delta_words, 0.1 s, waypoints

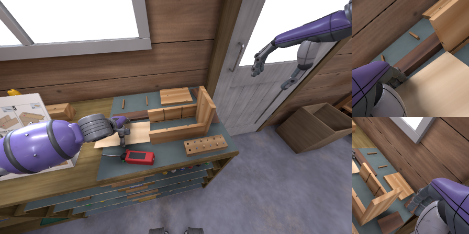R 249 164 282, 0 100 0, -57 0 82, 62, tips 15 8 124, 21 85 126, 4 85 125, -12 86 122. L -239 476 311, -2 100 1, 12 1 -99, 96, tips 15 20 119, 21 -110 121, 2 -108 124, -12 -109 121. Base. Head 0 49. Camera 500, 0 75 66, 100 0 0

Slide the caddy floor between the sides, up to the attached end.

R away 1 open 1t500500500i500500500m500500500r500500500 L right 1 down 5 near 2 tipnear 2t498495501i500505502m502506502r500503501 B500500500 E499499
